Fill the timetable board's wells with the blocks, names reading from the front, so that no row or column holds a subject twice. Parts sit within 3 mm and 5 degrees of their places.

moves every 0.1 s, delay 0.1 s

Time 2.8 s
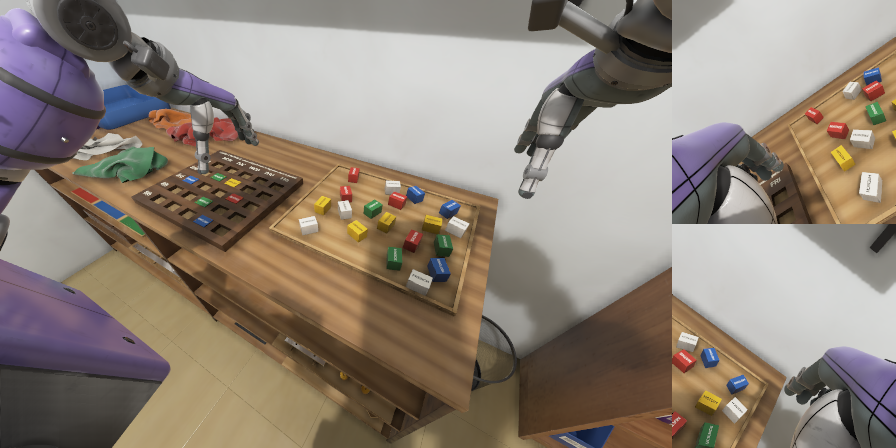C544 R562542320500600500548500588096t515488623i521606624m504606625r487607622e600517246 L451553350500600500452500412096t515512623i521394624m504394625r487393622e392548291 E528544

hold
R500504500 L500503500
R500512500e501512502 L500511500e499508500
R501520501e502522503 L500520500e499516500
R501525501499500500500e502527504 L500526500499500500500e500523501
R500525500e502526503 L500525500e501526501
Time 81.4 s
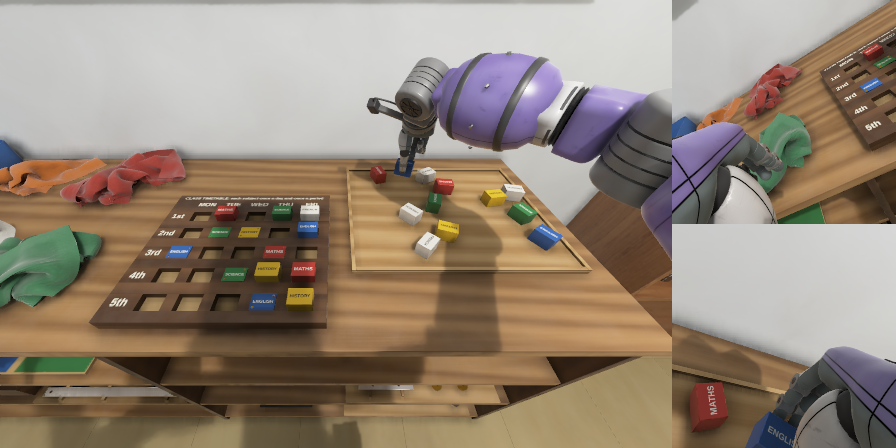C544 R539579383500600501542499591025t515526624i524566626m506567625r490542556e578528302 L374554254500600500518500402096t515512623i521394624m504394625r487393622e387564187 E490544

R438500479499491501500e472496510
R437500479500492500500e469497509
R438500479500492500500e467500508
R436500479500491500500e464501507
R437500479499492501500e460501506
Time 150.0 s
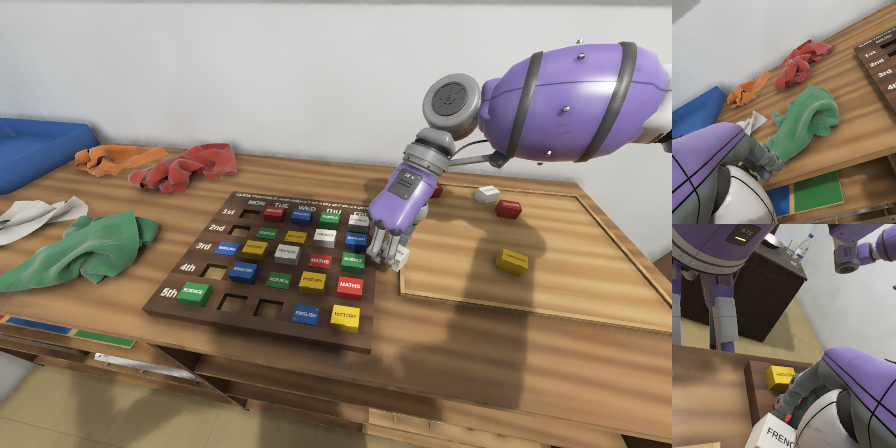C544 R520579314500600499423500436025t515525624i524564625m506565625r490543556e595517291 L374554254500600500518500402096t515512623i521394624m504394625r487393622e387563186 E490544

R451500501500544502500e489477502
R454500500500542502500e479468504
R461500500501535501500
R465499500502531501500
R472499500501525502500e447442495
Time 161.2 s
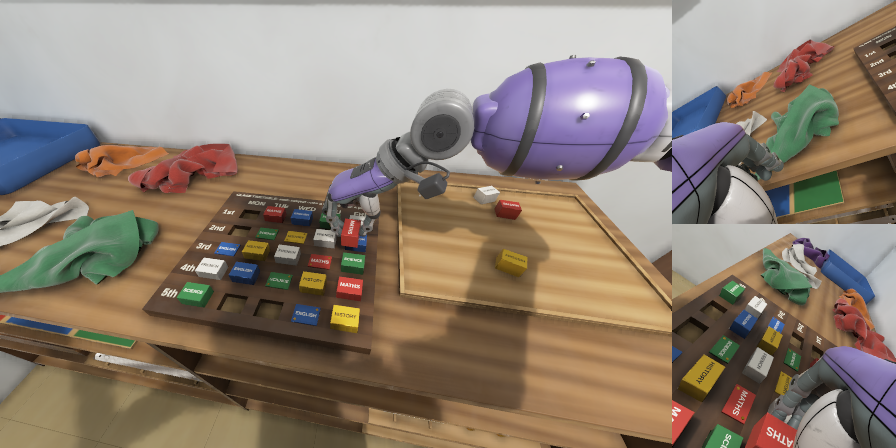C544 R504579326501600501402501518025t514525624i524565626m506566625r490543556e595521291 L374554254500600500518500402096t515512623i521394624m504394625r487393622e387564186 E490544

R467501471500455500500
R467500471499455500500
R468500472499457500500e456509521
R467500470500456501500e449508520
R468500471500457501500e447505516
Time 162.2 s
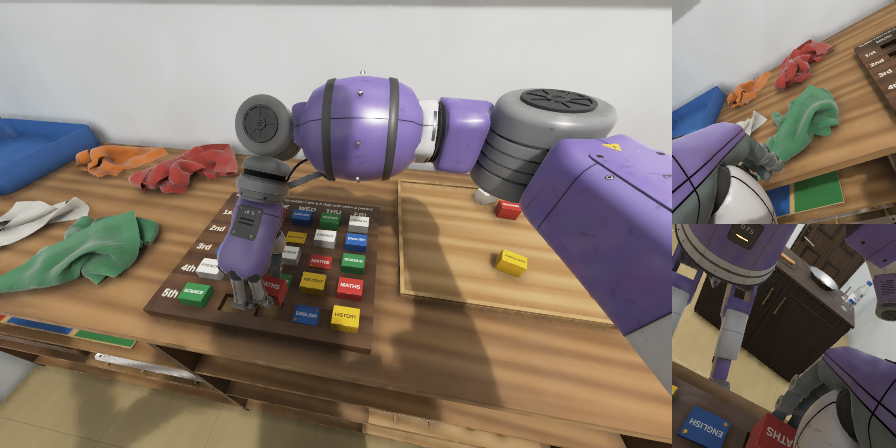C544 R473582297498600500473500404025t514525624i524565626m506566625r490543556e550530308 L374555254500600500518500402096t515512623i521394624m504394625r487393622e388564186 E490544

R495514496500494500500
hold
R500500500
hold
hold
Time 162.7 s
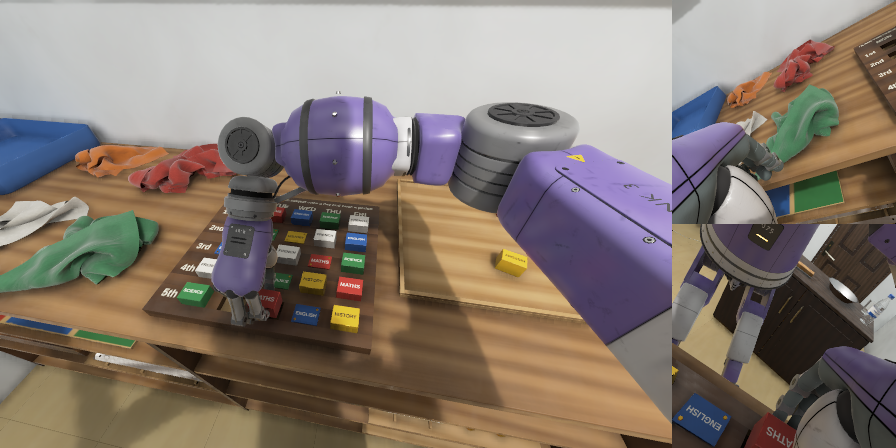C544 R471587296498600500481500402025t515525625i523565626m506566625r490543556e544533308 L374554254500600500518500402096t515512623i521394624m504394625r487393622e387564186 E490544

R500502501500500498500
R500505502500500497500
R500506501
R500506501500500499500
R500506500t501515496
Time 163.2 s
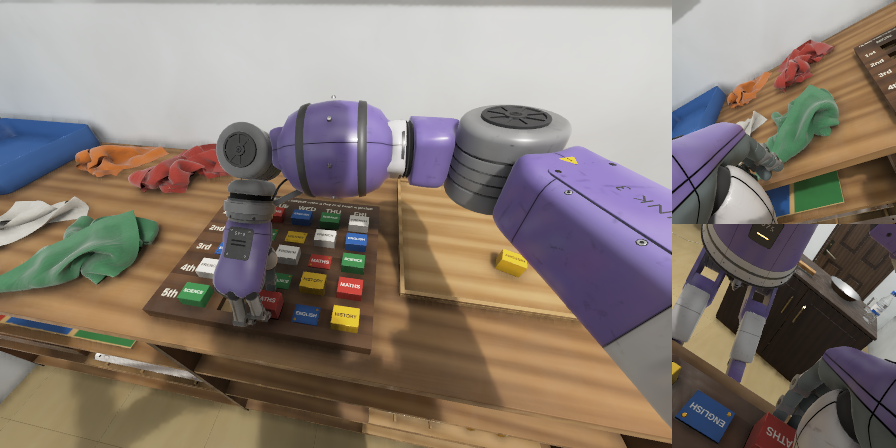C544 R471589296501600500481500402025t515525625i523565626m506566625r490543556e543534308 L374554254500600500518500402096t515512623i521394624m504394625r487393622e388564186 E490544

R500506500
R500506500
R500505500
R500503500
R500501500
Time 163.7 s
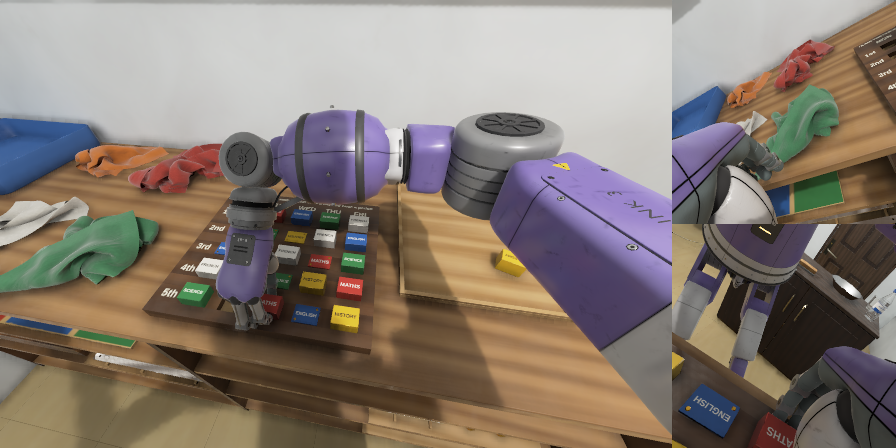C544 R471592296501600500481500402025t515525624i523565626m506566625r490543556e542535308 L374554254500600500518500402096t515512623i521394624m504394625r487393622e387564186 E490544

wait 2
R500501500t501510498i499493498m500496499
Rt500503500i500498500m500499500
Rt500499500i500501500m500501500
R500500500t500499500i500502500m500502500
R500498500t500499500i500502500m500502500
R500495500t500498500i500503500m500503500
R500489500t500495500i500508500m500506500r500499502
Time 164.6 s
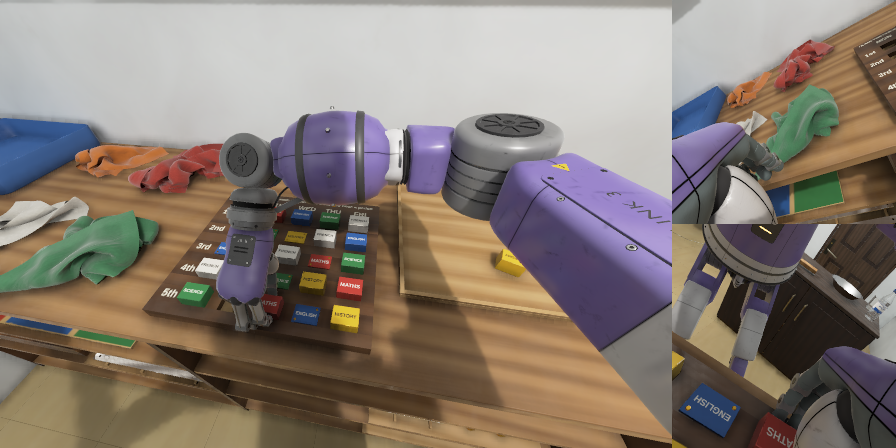C544 R471592296501600500481500402029t515523625i523567626m506568625r490543556e542535308 L374554254500600500518500402096t515512623i521394624m504394625r487393622e387564186 E490544

R501484500t500494500i500508500m500507500r500499505e501489501
R506481501t500497500r500498508e506487501
R514482503500501500500r500498506e514489501
R529485507500502500500r500499505e531492500
R543492510499504500500e544495498
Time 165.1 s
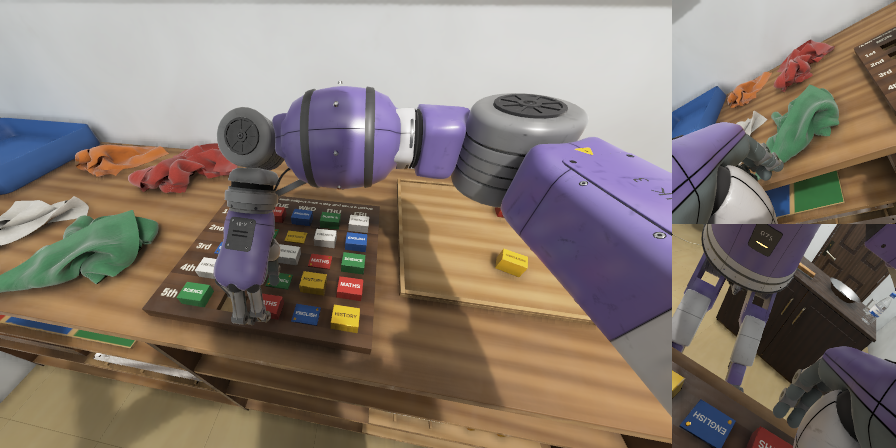C544 R474584297501600500481500402042t514518625i524576626m506575625r490541563e545531308 L374554254500600500518500402096t515512623i521394624m504394625r487393622e387564186 E490544

R556496512499505500500r500500502e556498494
R565499514500506500500e561499489
R570500515500506500500e564500483
R571500515500506500500e561499478
R569501514499506499500e554500475
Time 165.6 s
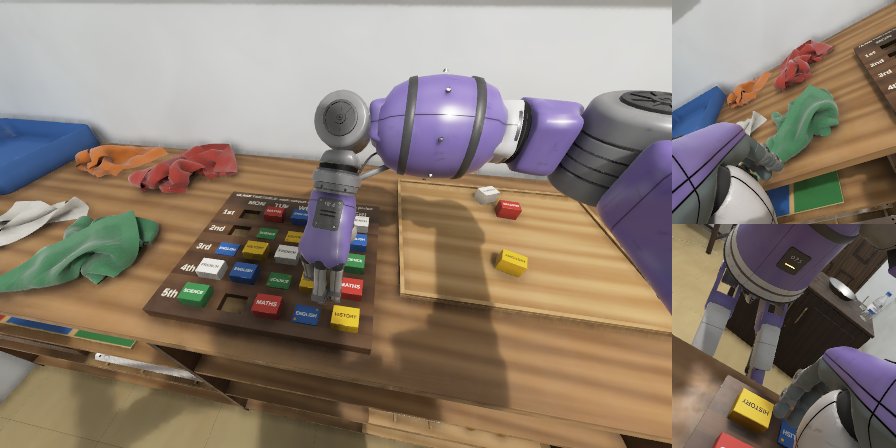C544 R503582303500600500472500404042t514518625i524576626m506575625r490540566e574529304 L374554254500600500518500402096t515512623i521394624m504394625r487393622e388564186 E490544

R570500515499506499500e551500471
R568500515500506499500e543500471
R570500515500506499500e541500468
R571501515500506499500e535501469
R570500515500506500500e529500471
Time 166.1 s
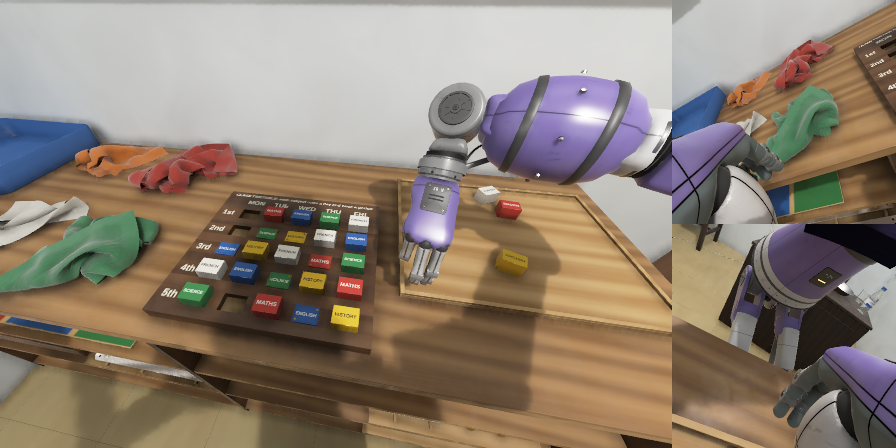C544 R538581311500600500462500408042t514518625i524576626m506575625r490540566e600529289 L374554254500600500518500402096t515512623i521394624m504394625r487393622e387564186 E490544

R569500515500506500500e522500476
R567500515500506499500e517501479
R562503514500505499500e512501484
R552505512500504499500
R536509509500503499500
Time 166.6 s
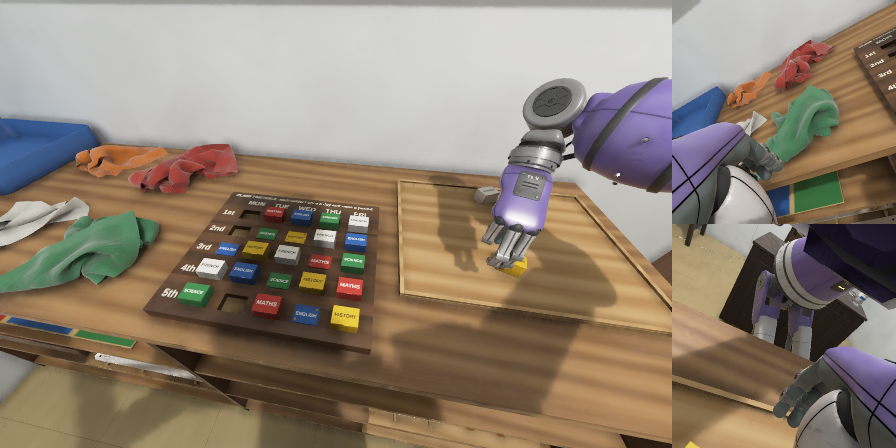C544 R573582318499600500452499412042t514518625i524576626m506575625r490540566e611530276 L374555254500600500518500402096t515512623i521394624m504394625r487393622e388564186 E490544

R522510506
R509508503
hold
hold
hold
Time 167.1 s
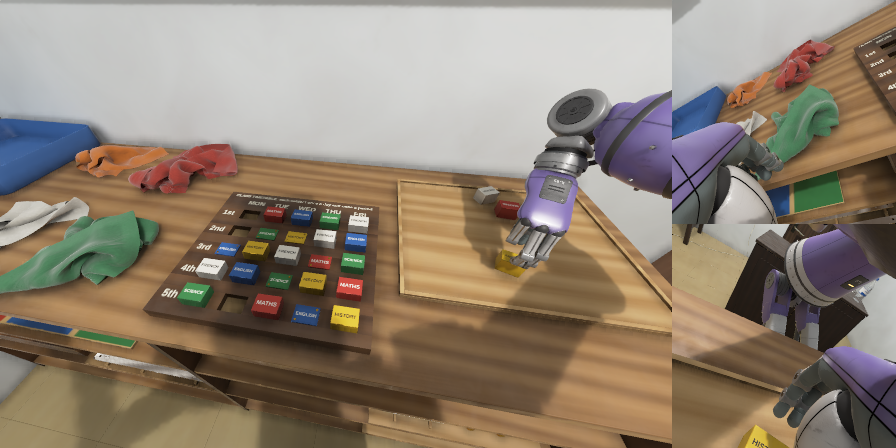C544 R584586320500600500450499414042t514518625i524576626m506575625r490540566e612531275 L374555254500600500518500402096t515512623i521394624m504394625r487393622e388564186 E490544

hold
hold
R500500501
hold
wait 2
R500510500t501506500i500493500m500495500
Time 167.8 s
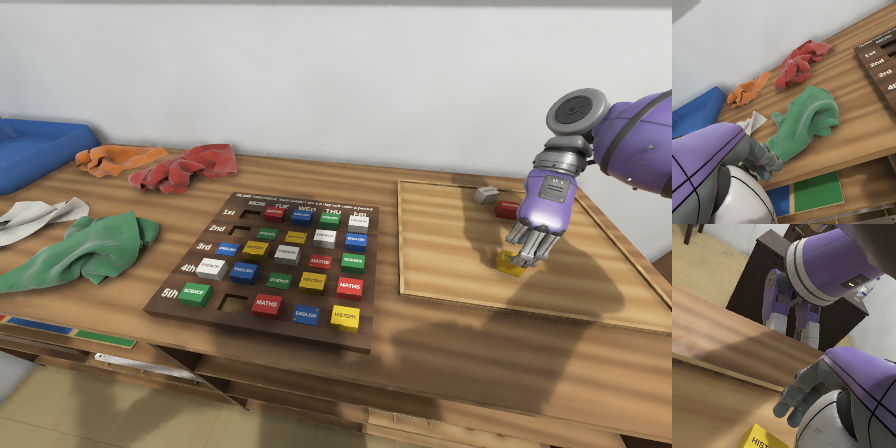C544 R584586321500600500450500414042t514518625i524576626m506575625r490540566e612531275 L374555254500600500518500402096t515512623i521394624m504394625r487393622e388564186 E490544

R500519500
R500520500t500506500i500492500m500495500
R500515500t500505500i500492500m500495500
R500508500t500505500i500492500m500495500
Rt500501500i500498499m500495500
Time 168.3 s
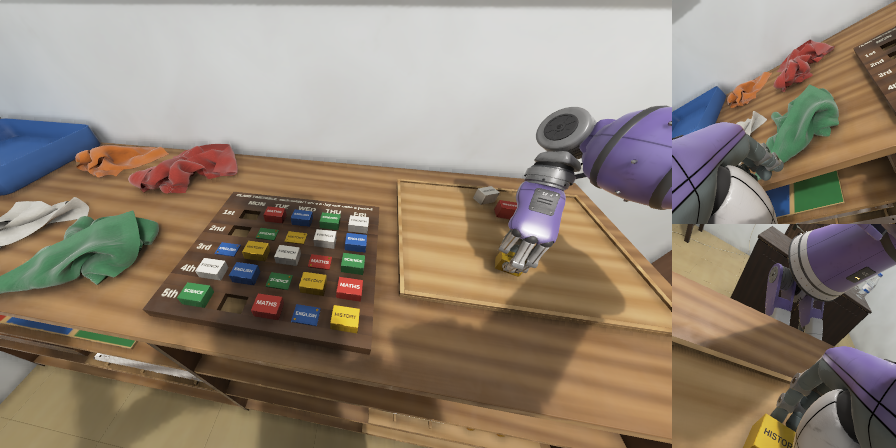C544 R584593321500600500450500414029t515524625i524567626m506569625r490540566e611533276 L374555254500600500518500402096t515512623i521394624m504394625r487393622e388564186 E490544

R500501500t500503499i500495498m500499499
Rt501509498i499493498m500498499
Rt501515496i499491498m500496498r500500497
Rt502518496i498490498m500494498
R500498500r500500497
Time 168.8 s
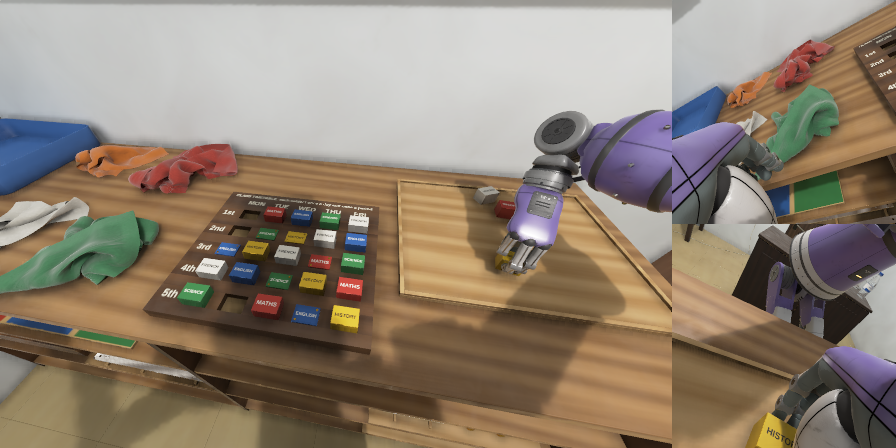C544 R584594321500600500450500414026t515525625i524565626m506567625r490540565e611534276 L374555254500600500518500402096t515512623i521394624m504394625r487393622e388564186 E490544

R500488500m499493498r500500497
R499478500500501500500i499489497
R494472501500504500500r500500497
R486472504500508500500
R473478508500516500500r500501497e498491503
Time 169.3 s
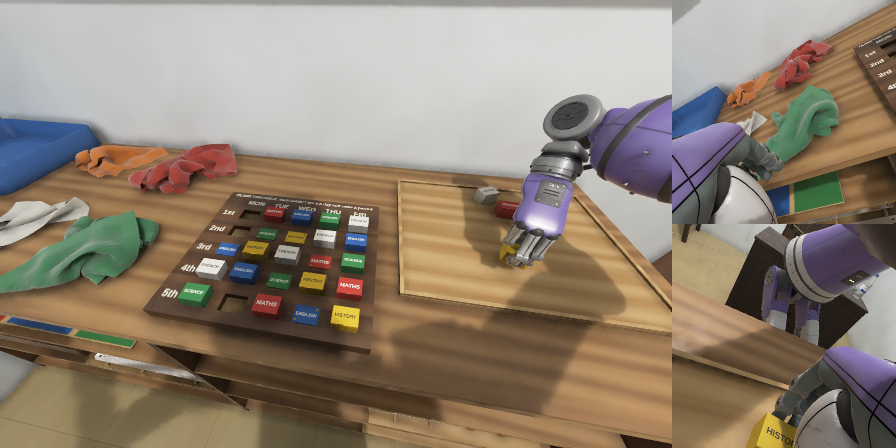C544 R583586321500600500448500415025t515525625i524565626m506566625r490540560e612532275 L374555254500600500518500402096t515512623i521394624m504394625r487393622e388564186 E490544

R459486511500524500500
R446493514500533500500
R439498516500538500500m500494498r500501498
R434500517500540501500e495499507
R432501517501541501500e494497508
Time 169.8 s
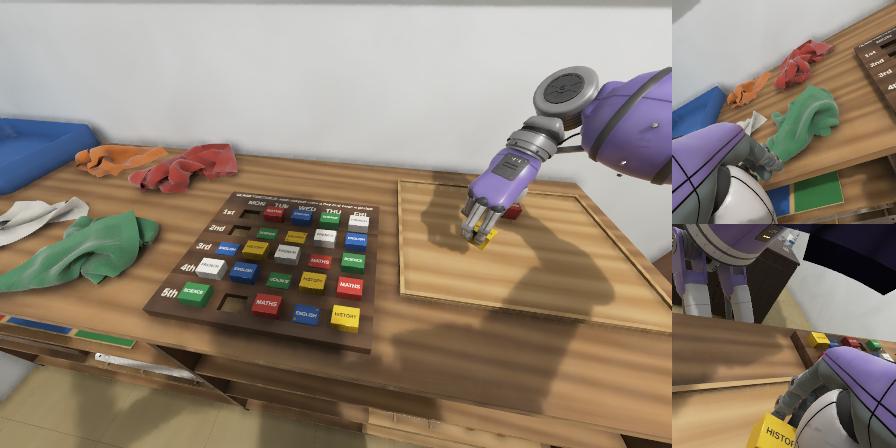C544 R561579327501600500415501447025t514525625i524565626m506566625r490541557e610529278 L374554254500600500518500402096t515512623i521394624m504394625r487393622e387564186 E490544

R432500517501541501500r499501499e491496511
R433500517501541501500e487495515
R433500517501541501500e483491518
R435500517501539501500e476489523
R438499516501537501500e468485527
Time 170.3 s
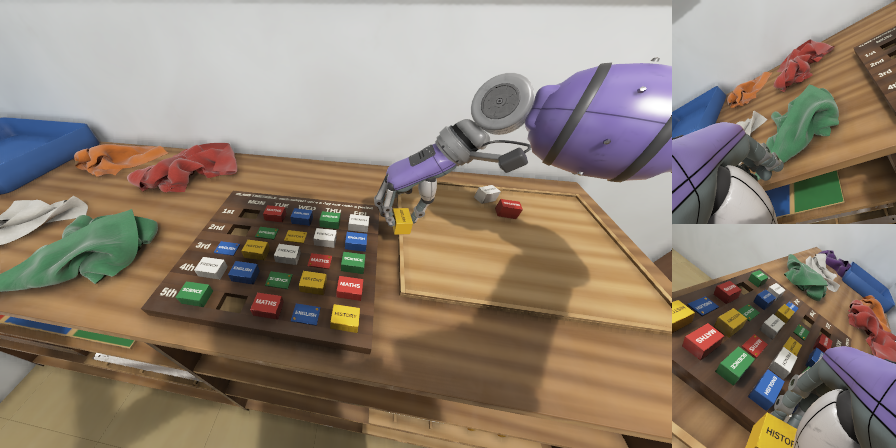C544 R527579335502600499401502516025t514525625i525565626m506567625r489543555e604526284 L374554254500600500518500402096t515512623i521394624m504394625r487393622e387563186 E490544

R439500516501536501500e462483529
R439500516502537501500e453491531 Le500499500
R435500516502539501500e441498533 Le500500500
R433500517502540501500e429499531
R433500518501540500500t503517496e416497526
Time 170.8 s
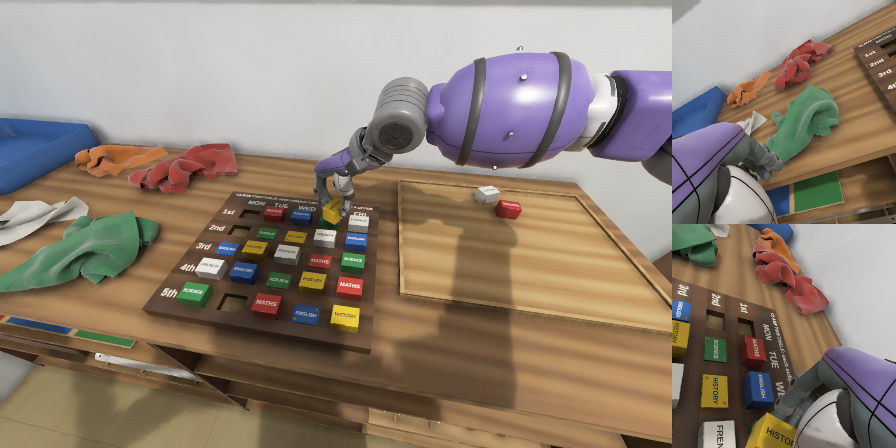C544 R495579344501600498433502574025t514525625i525565626m506567625r489543555e581521300 L374554254500600500518500402096t515512623i521394624m504394625r487393622e387563186 E490544

R431500519501541500500e406499518
R431499519502542500500e398503507
R437503516502538500500e401508495
R444509514502533500500e409519485
R460515510502525500500e430527481
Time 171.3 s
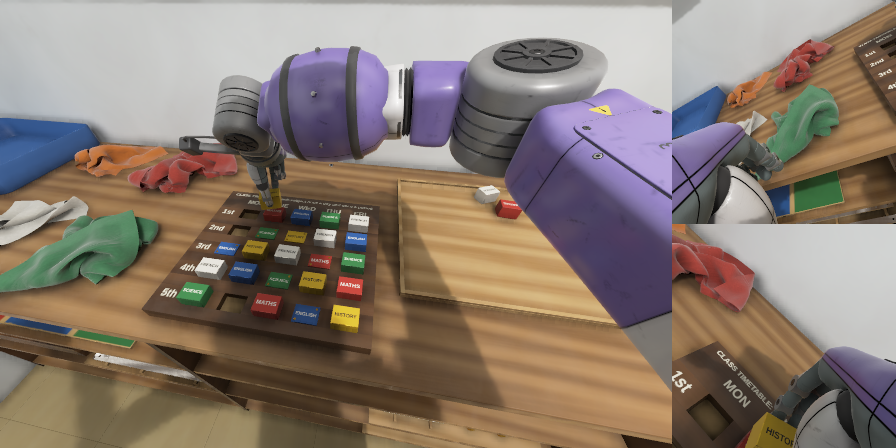C544 R461579353499600498497502600025t515525625i525565626m506566625r489543555e535521307 L374554254500600500518500402096t515512623i521394624m504394625r487393622e387563186 E490544

R474523505501517500500e451529482
R487520503501509500500e472522488
R495511502
hold
hold
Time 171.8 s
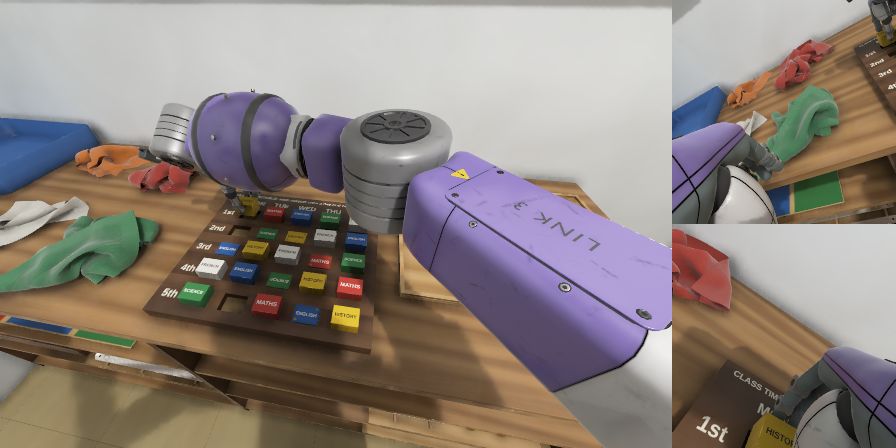C544 R449587356499600499523501597025t515525625i525565626m506566625r489543555e512532300 L374554254500600500518500402096t515512623i521394624m504394625r487393622e388564186 E490544

hold
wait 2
R501500500
hold
R501500500
hold
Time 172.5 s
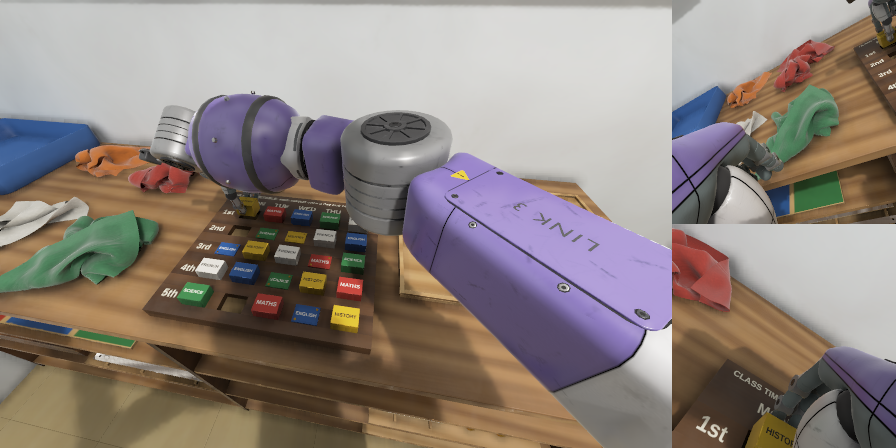C544 R449587356499600500523501597025t515525625i525565626m506566625r489543555e513532300 L374554254500600500518500402096t515512623i521394624m504394625r487393622e387564186 E490544

hold
R500501499
R500503499
R500505499501500501500
R500506499e501509502
R500506499501500500500e502510500
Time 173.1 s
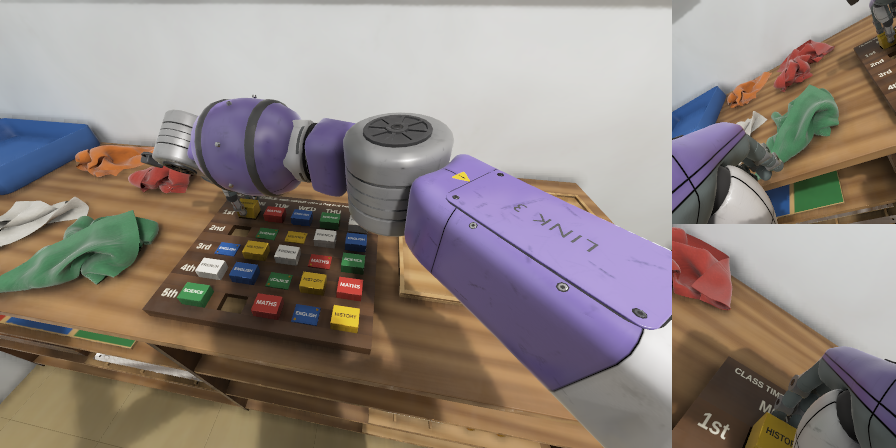C544 R449589356498600500523500597025t515525625i525565626m506566625r489543555e513533300 L374554254500600500518500402096t515512623i521394624m504394625r487393622e388564186 E490544

R500506500
R500506500
R500507500
R500506500
hold
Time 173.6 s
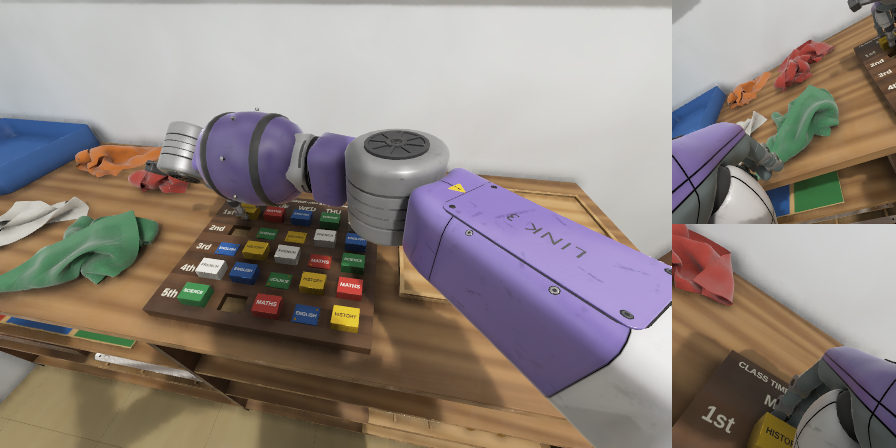C544 R449592355499600501523499597025t515525625i525565626m506566625r489543555e513537300 L374554254500600500518500402096t515512623i521394624m504394625r487393622e387564186 E490544

hold
R500501500t502511498i498493498m500496499
Rt501503500i500498500m500499500
Rt500499500i500501500m500501500
Rt500499500i500502500m500502500
R500499500t500498500i500502500m500502500
R500495500t500498500i500502500m500503500
R500489500t500494499i500508499m500506499r500499503
R501484500500501500500t500490499i500513499m500511500r501498506
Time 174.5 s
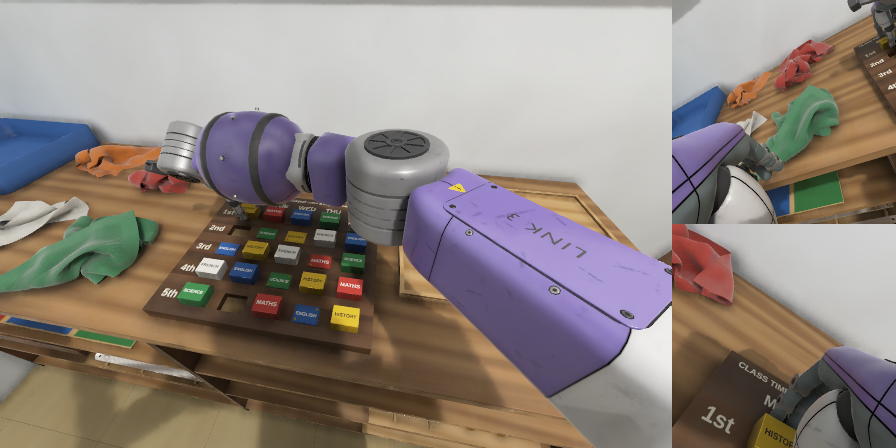C544 R449591355499600501523499597032t515522625i524568627m506570626r489543555e513537300 L374554254500600500518500402096t515512623i521394624m504394625r487393622e387564186 E490544

R506480500500502500500t500490499i499513499m500511500r501498508
R513480500500504500500t500494500m500507500
R528485501500508500500i500503500r500499504
R542492501500513500500r500500503
R556496502500517500500r500500502e543496514
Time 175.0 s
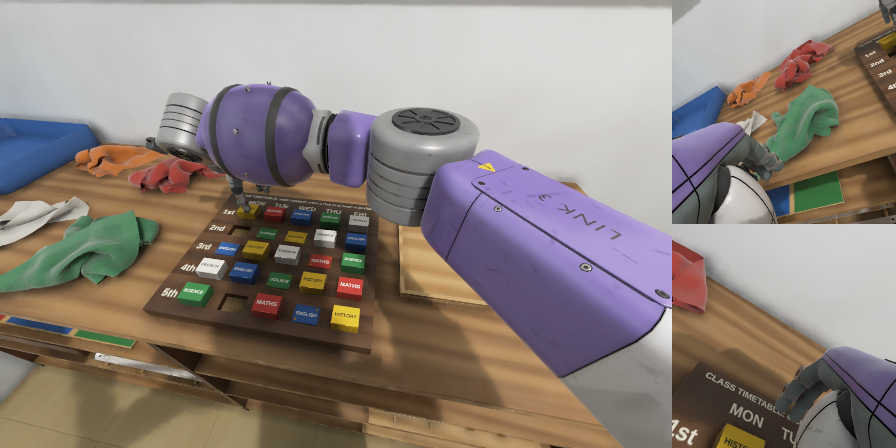C544 R457582356499600501531499595055t515512624i524582626m506581625r490540564e519532303 L374554254500600500518500402096t515512623i521394624m504394625r487393622e388564186 E490544

R564499502499519500500i500499500e549497512
R569500502499521500500e550499509
R569500502499521499500e548502505
R570501502499521499500e548502502
R569501501499521499500e545496500
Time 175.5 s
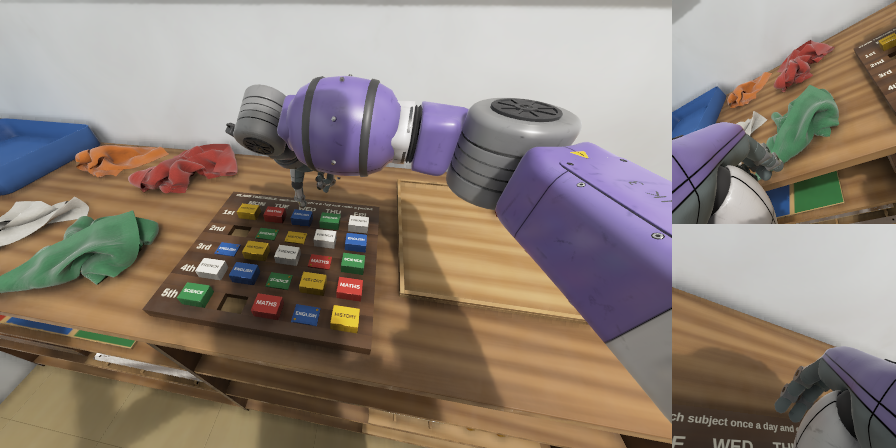C544 R490582357499600502562499579054t515512624i524581626m506581625r490540566e543532308 L374554254500600500518500402096t515512623i521394624m504394625r487393622e387564186 E490544

R570501501499521499500e544486497
R569500502499521500500e543483494
R569500502499521500500e542483491
R570500502499521500500e540486489
R568499502499521499500e536492488
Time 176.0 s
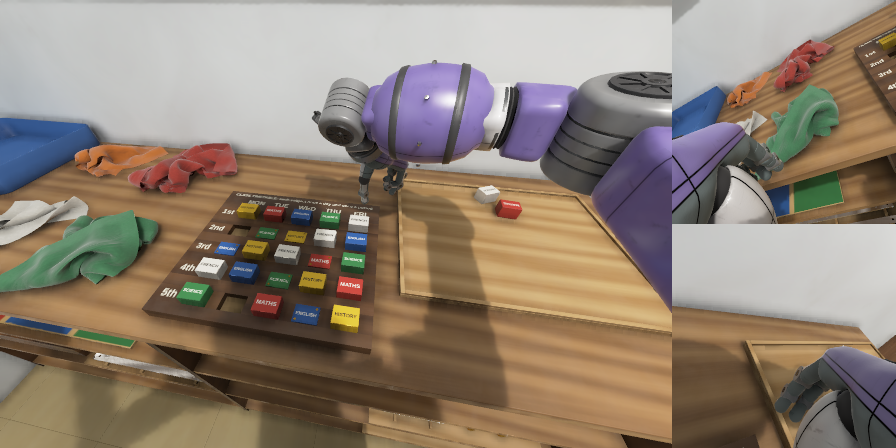C544 R526582357499600501586500551054t515512624i524581626m506581625r490540566e567526306 L374554254500600500518500402096t515512623i521394624m504394625r487393622e387563186 E490544

R568500501499521499500
R569501501499521499500
R568500502500520500500
R569500502500521500500e528502485
R569500502500521500500e523500487
